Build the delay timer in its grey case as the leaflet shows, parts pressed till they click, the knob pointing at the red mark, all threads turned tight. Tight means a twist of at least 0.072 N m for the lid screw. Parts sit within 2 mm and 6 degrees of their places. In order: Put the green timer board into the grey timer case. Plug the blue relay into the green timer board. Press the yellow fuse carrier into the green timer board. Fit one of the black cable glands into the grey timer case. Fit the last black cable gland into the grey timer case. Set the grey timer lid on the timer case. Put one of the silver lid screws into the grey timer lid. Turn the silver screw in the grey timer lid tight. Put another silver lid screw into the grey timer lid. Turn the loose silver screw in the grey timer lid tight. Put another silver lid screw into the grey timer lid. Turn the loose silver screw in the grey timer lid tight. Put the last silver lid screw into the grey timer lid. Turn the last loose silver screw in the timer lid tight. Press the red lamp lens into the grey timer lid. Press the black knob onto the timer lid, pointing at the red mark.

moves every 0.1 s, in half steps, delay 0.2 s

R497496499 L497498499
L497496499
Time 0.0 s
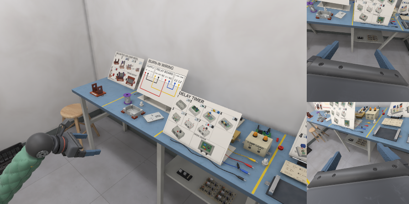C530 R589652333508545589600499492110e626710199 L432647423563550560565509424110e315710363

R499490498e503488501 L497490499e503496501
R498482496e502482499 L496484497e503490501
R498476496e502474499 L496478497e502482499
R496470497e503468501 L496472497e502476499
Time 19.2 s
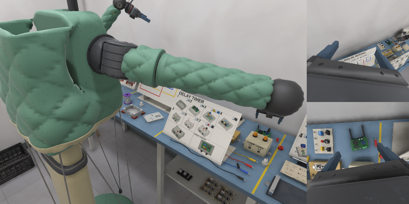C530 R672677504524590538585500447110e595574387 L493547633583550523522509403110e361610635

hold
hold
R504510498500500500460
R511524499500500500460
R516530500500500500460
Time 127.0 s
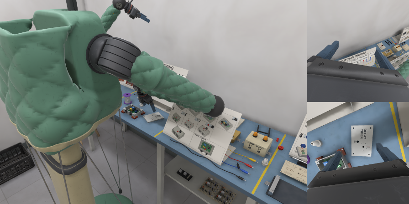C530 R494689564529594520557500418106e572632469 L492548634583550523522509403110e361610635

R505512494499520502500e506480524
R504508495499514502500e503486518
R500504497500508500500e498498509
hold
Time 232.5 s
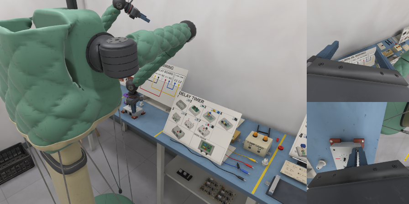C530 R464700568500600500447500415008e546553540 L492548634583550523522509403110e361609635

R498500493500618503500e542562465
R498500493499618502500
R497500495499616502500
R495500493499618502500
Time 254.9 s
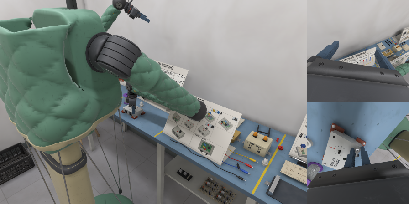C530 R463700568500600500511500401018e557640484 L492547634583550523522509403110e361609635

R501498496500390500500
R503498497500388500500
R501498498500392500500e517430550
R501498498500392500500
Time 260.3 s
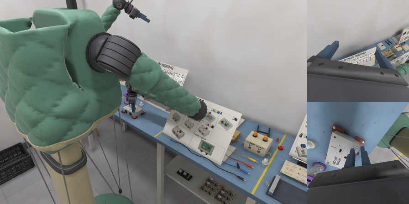C530 R464696568500600501510501401018e559639485 L492548634583550523522509403110e361609635

R498496499499388502500
R500496497500390500500
R500496497500388500500
R501496496500388500500
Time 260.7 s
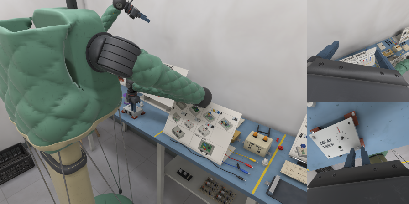C530 R464696568500600500579500439018e564624494 L492548634583550523522509403110e361609635

R501496498500386500500e512428547
R500498497500388500500
R500496497499386502500
R501494496499396502503
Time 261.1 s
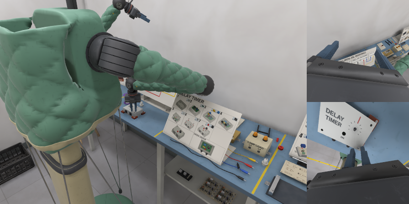C530 R464696568500600500599500517018e567609504 L492548634583550523522509403110e361609635

R507480498500434500500
R513462498500468500500e512456511
R525436496500488500500e523448499
R534412495500488500500
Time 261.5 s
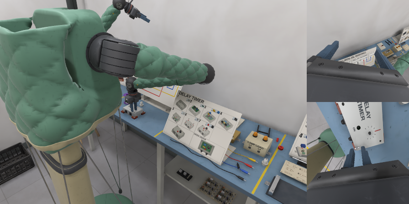C530 R465694568500600500571500570021e569598508 L492548634583550523522509403110e361609635

R539398495500486500500
R539398495500486500500
R541396496500486500500
R541394496500486500500
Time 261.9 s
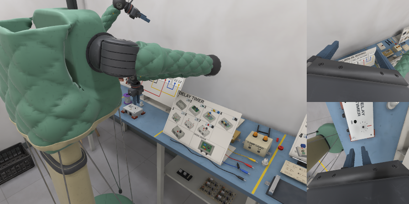C530 R472676567500600500564500577021e577584504 L492548634583550523522509403110e361609635

R542396494498486499500e530422475
R542400494498486499500
R549406495500486500500
R553414494499486502500
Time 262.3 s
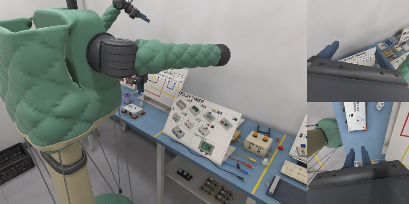C530 R481654567500600500556499583021e583567499 L492548634583550523522509403110e361609635

R562426493497486500500
R569432494498486499500
R576446492500486500500
R582454492500486500500e527470436 Le504506498
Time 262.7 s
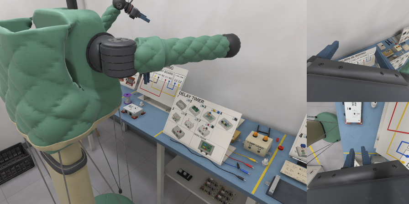C530 R493637566500600500547500588021e590556487 L492548634583550523522509403110e361609635

R592466493500486500500e524474436
R593476494500486500500
R600486492500486500500
R607492490500486500500
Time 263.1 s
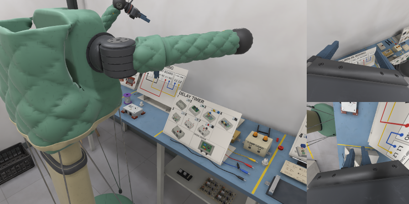C530 R511629565500600500537500593021e596550473 L492547634583550523522509403110e360609635

R611496491500486500500
R609498492501486498500
R609498492500486497500
R611496491500484497500e510500450
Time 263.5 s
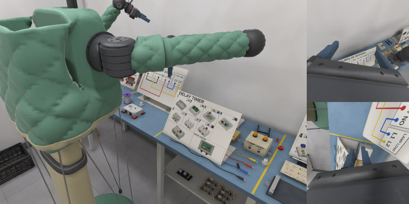C530 R533628564499600500527500596021e600550457 L492548634583550523522509403110e360609635

R611496491500486500500e507502456
R611498491500486500500e506504460
R610498490500486500500e504502469
R610498490501486498500
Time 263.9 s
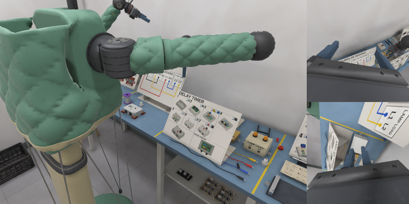C530 R557628563500600500517500599021e602550445 L492548634583550523522509403110e360609635

R610496493501486498500
R611496491500486500500
R606502492500486500500
R604506493500486497500
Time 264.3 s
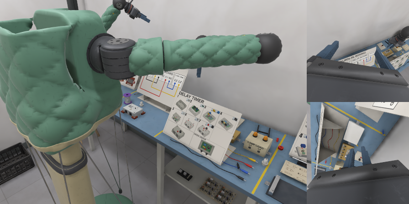C530 R580628562500600500506500600021e602550438 L492548634583550523522509403110e361610635

R599514494500484497500e500510506
R589524493500484500500e499512513
R579534492500486500500
R572546494501486498500
